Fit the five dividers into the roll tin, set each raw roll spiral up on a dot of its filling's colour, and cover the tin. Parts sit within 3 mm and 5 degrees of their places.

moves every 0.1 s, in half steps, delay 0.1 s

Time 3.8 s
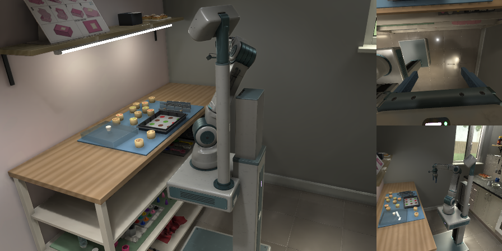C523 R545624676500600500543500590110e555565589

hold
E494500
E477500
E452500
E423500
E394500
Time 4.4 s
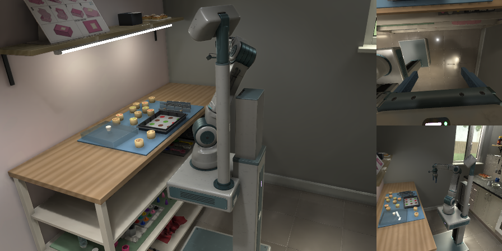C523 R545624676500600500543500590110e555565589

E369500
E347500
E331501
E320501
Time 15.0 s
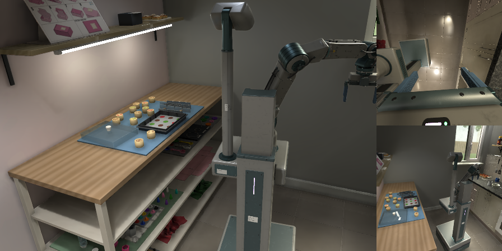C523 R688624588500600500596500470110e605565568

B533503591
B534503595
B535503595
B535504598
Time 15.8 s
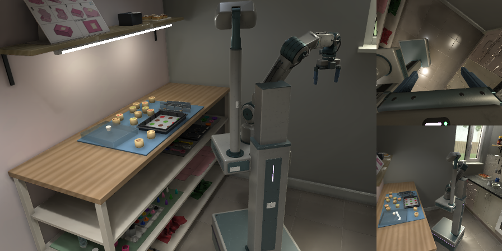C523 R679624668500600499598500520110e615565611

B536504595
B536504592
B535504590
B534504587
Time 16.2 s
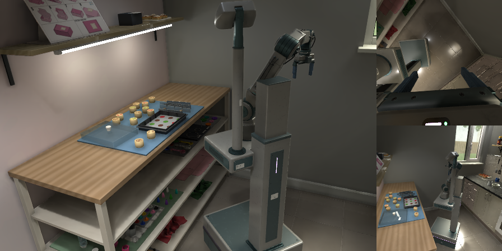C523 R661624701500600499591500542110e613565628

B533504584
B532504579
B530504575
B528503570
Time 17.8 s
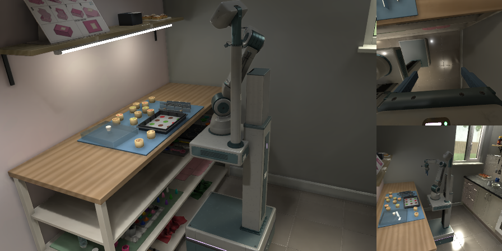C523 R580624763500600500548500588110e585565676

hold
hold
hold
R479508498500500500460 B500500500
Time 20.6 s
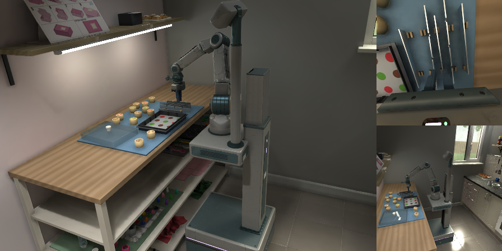C523 R478673757500600500552500585016e545571721

hold
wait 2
R484500483500498500500
R466500464500494500500
R444500440501492501500e466492490
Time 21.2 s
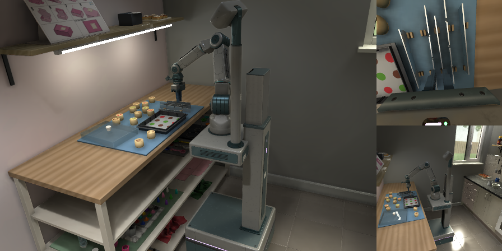C523 R476673755500600500551500586016e543571721

R433498431500492503500e458492490
R440498439499492501500e461496493
R458500455500494500500
R478500477
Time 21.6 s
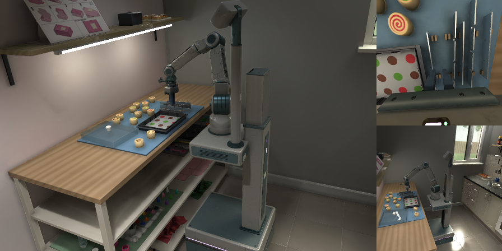C523 R465673744499600500547500588016e537570719

hold
hold
hold
hold
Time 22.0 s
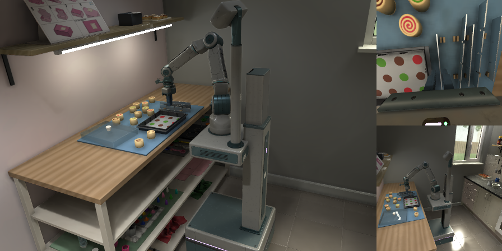C523 R463673741500600501546500589016e535570719

R515502513
R532506528500502500500
R551508545499506499500
R556510554499508499500
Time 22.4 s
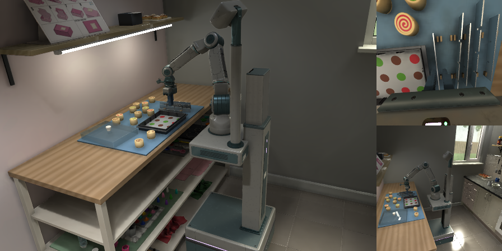C523 R467674745500600500547500588016e539570720

R551508548500506500500
R537506534500504500500
R519502518
hold
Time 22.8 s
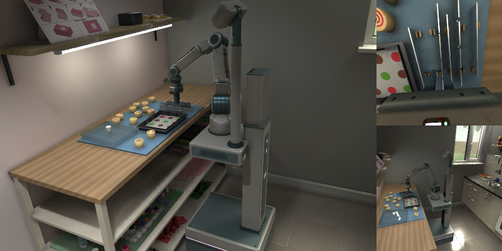C523 R475675753500600500550500587016e543571721

hold
hold
R500516497
R500532497
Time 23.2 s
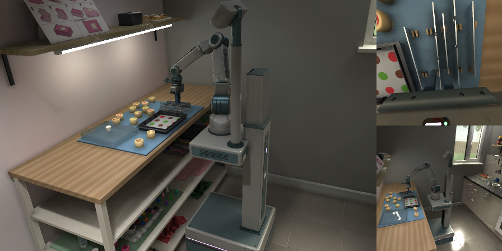C523 R476675754500600500550500586016e544571721

R500542497
R500542500
R500540500
R499532499e487508512
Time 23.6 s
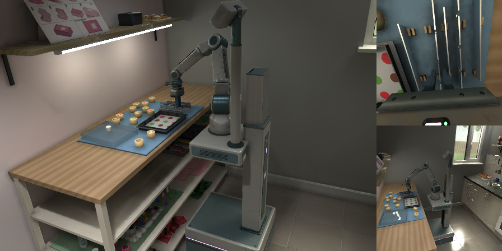C523 R476683753500600500550500586016e542575726

R500518500
hold
R500500500
R500500500500500500484
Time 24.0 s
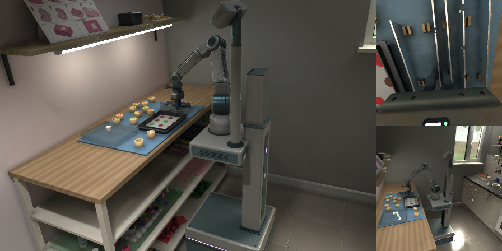C523 R476687753500600500550500586016e541575727

hold
R500500500
hold
hold
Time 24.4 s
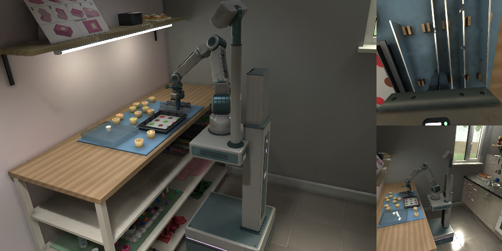C523 R476687753500600500550500586002e541575727

hold
R500478500
R500456500
R499440499501498501500
R496440493500494500500
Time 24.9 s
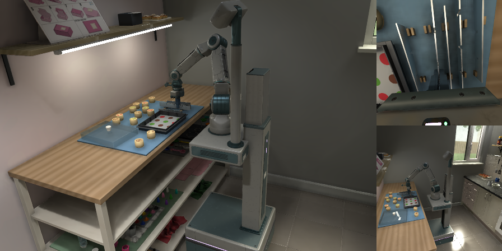C523 R476680753500600500550500587002e543572723

R491450484500482500500
R485462475500468500500
R481480468500462500500
R478490465500460500500e494498497
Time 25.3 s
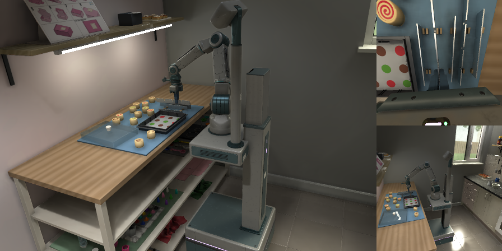C523 R474672750500600500536500593002e544570720

R476496462500460500500
R474498461500460500500
R476500460500462500500
R476500462500462500500
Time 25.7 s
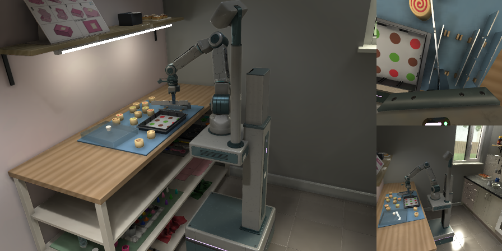C523 R468671741500600500506500600002e542570720

R474500461499462501500
R477500461499460501500
R477500461500460500500
R476500460500462500500
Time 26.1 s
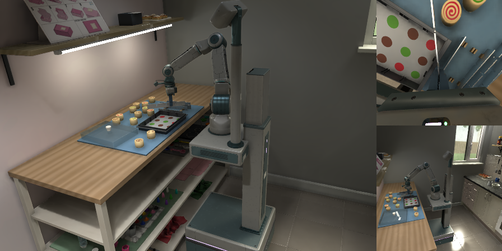C523 R464671734500600500479500598002e541572723

R474500461500462500500
R476498462501462501500
R477498461501460501500
R477500461500460500500
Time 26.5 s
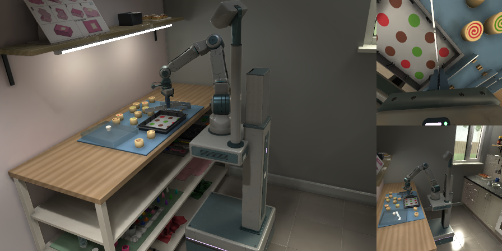C523 R459671727500600500457500590002e538573724

R476500460499460501500
R476500462499462501500
R477500461500462500500
R476500462500462500500
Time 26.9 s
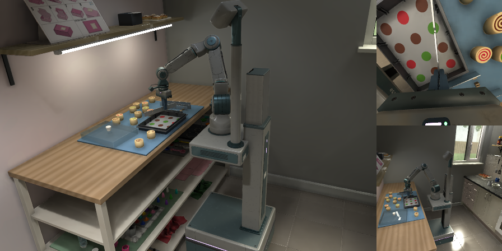C523 R454671718500600500431500573002e533576728

R476504462500460500500
R477510464500462500500
R482520473500466500500
R489524483500474500500
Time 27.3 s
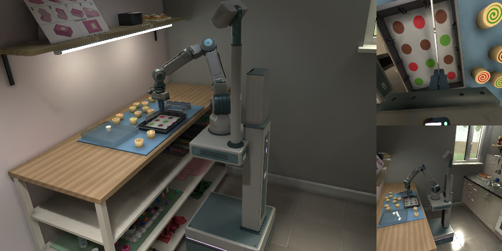C523 R449673711500600500415500552002e527580731

R497518491499484501500
R499508496
hold
hold
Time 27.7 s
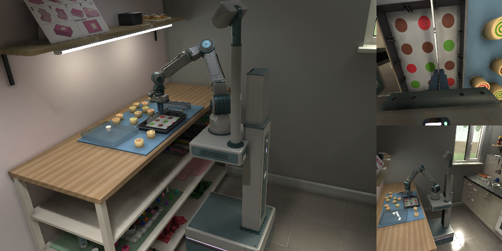C523 R449676710500600499411500546002e526582732

hold
R500504503
R498508504501502499500
R497512503
R499514501
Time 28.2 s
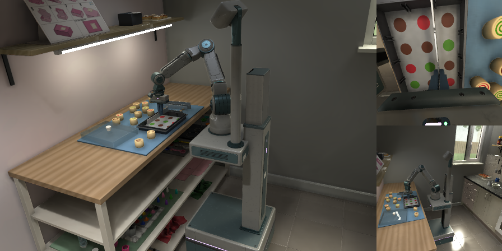C523 R448677711500600500412500547002e525582732

R500520500
R503524500
R501528499
R499526499
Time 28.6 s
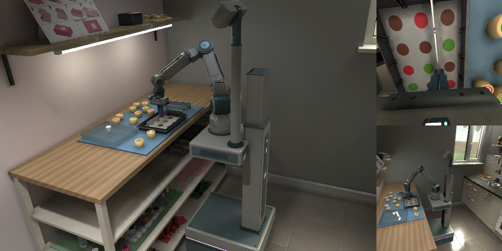C523 R448681711500600500412500547002e523583734

R500524500
R500518500
R500510500
hold
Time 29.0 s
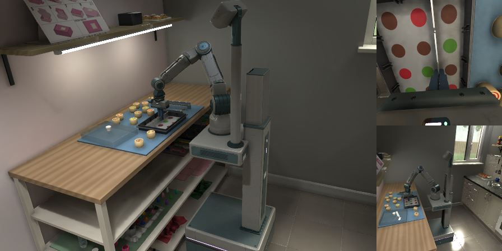C523 R448686711500600500412500547002e521585735

R500500500
hold
hold
R500500500500500500514
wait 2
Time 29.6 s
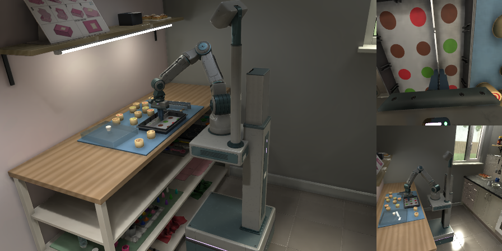C523 R448686711500600500412500547011e521585734

R500498500
hold
hold
hold
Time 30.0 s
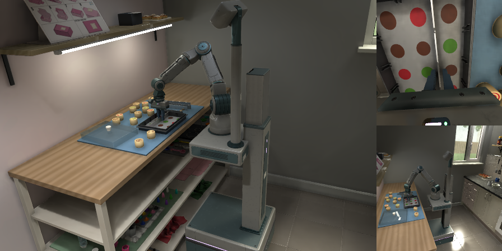C523 R448686711500600500412500547016e521585734

R500480500
R501458501
R507446510500510500500
R511448520500522500500
R516460534499532501500
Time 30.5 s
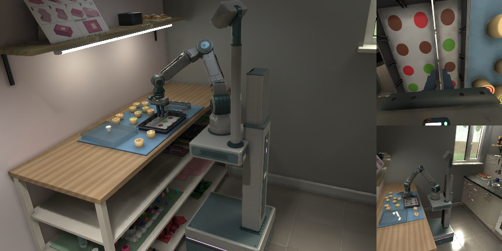C523 R449678712500600500414500551016e526581732

R520474544500536500500
R524488552500538500500
R525496553500540500500
R527500555500540500500
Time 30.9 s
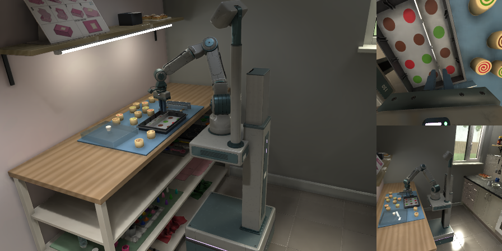C523 R453673719500600500427500568016e532578730

R527500555500540500500
R525500553500540500500e520490486
R525500553500540500500e519490488
R527500555500538500500e516492491
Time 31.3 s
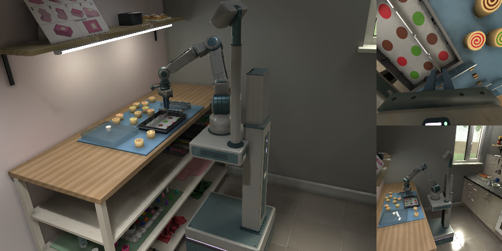C523 R458673730500600500448500586016e537576728

R525500556500538500500e516494496
R527500555500540500500e513498496
R525500553500540500500
R525500553500538500500
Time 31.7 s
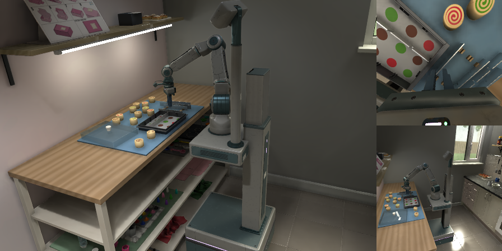C523 R463673741500600500474500596016e541575727

R525500553500538500500
R525500553500540500500
R525500553501540499500
R527500555501538499500
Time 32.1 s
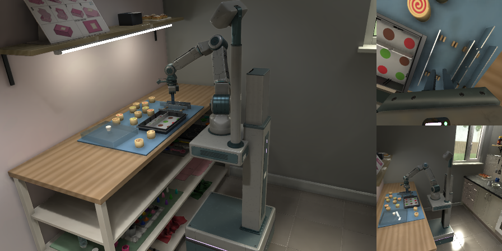C523 R469673753499600500504500600016e544575727

R527500555500538500500
R527500555500540500500
R525502550500538500500
R519512540500532500500
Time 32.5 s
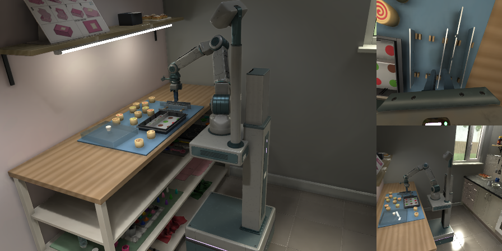C523 R474673764500600500531500595016e545576728

R513520529500526500500
R507518516
hold
R501500499500500500500
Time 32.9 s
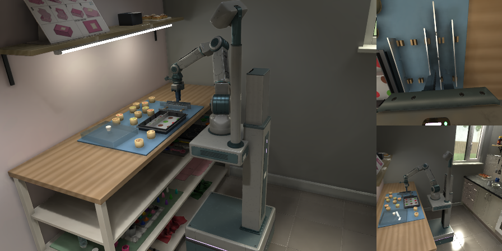C523 R477676769500600500545500589016e545578730

hold
hold
R499514499
R497528500
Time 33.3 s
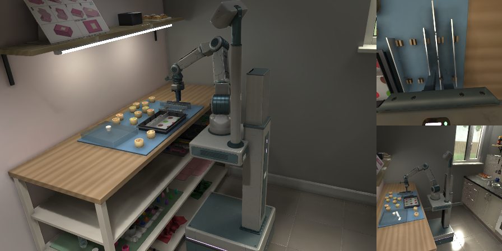C523 R477676769500600500545500589016e545578730

R499538501e487512512
R500540500
R499534499
R500528500
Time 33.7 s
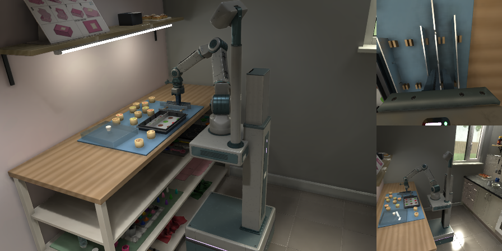C523 R477684769500600500545500589016e543581733

R500516500
hold
hold
R500500500500500500484
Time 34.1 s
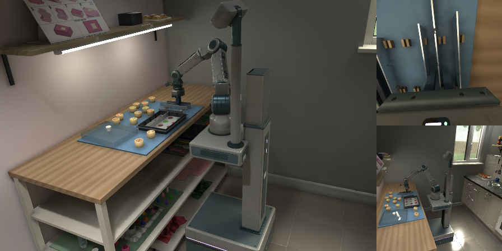C523 R477686769500600500545500589016e543582733

hold
hold
hold
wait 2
R500478500
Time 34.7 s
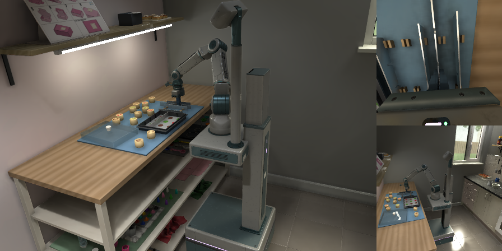C523 R477686769500600500545500589002e543582733

R500454500
R500434494500496500500
R498432486500488500500
R493446469500476500500
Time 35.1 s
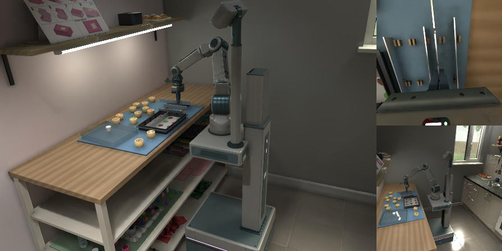C523 R476676768500600500542500591002e545577729

R490464454500466500500
R489484442500460500500
R488494437500458500500e501484480
R486500436500458500500
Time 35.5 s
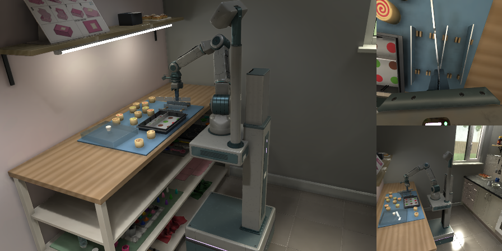C523 R474671757500600500517500599002e546574724

R486500436500460500500
R488500437500460500500
R488498437500460500500
R486498439500460500500
